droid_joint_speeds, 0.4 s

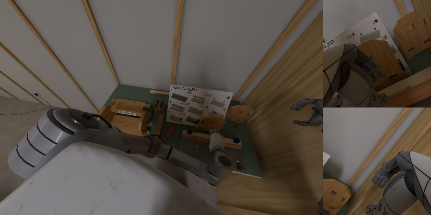R joints 23 32 -1 126 32 -80 15, 652 -301 1202, 39 11 -91, 88 24 41, 43, tips 14 21 134, 26 81 135, 7 81 135, -11 43 71. L joints 26 0 -75 86 -39 -97 102, 520 -92 934, 46 3 -89, -82 -36 -44, 31, tips 15 -27 134, 25 -74 135, 7 -74 135, -11 -75 131. Torso joints 889. Base. Head 33 51. Camera 119 39 1582, 52 34 -78, 55 -84 0

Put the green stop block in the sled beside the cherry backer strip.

[0.00, 0.00, 0.00, 0.00, 0.00, 0.00, 0.00, 0.58, 0.000, 0.000, 0.000, 0.000, 0.000, 0.000, 0.000, 0.000, 0.000, 0.000, 0.000, 0.000, -0.28, -0.05, 0.54, 0.88, 0.38, -0.34, 0.00, 0.64, -0.001, 0.009, 0.000, 0.000, -0.008, 0.000, 0.000, -0.010, 0.000, 0.000, -0.008, 0.000, 0.001, 0.000, 0.000, 0.000, 0.00, 0.00]
